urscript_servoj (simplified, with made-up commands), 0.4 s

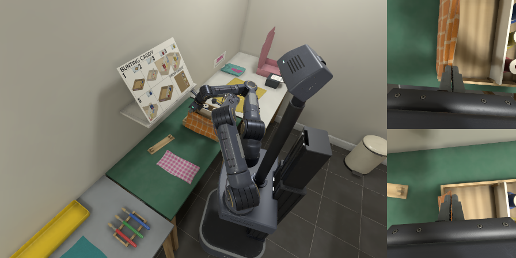R joints 77 65 98 115 -102 82 53, 473 -373 142, 45 -12 -88, -27 -96 0, 3. L joints -60 68 24 71 -50 65 84, 279 -319 143, 31 -8 -95, -27 -96 -1, 2. Torso joints 469. Base. Camera 167 640 1065, 19 -67 -72, -96 -29 2
right: servoj([1.3498, 1.1310, 1.7129, 2.0012, -1.7788, 1.4290, 0.9262])
right: rq_move(249)
left: servoj([-1.0543, 1.1803, 0.4173, 1.2355, -0.8750, 1.1281, 1.4628])
left: rq_move(250)
set_torso([0.469])
set_base([0.000, 0.000, 0.0000])

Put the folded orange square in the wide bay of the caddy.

right: servoj([1.4850, 1.2376, 1.6415, 1.9801, -1.8866, 1.3175, 0.7923])
right: rq_move(242)
left: servoj([-1.1284, 1.3829, 0.3901, 1.0372, -0.8930, 1.1038, 1.4725])
left: rq_move(255)
set_torso([0.474])
set_base([0.000, 0.000, 0.0002])
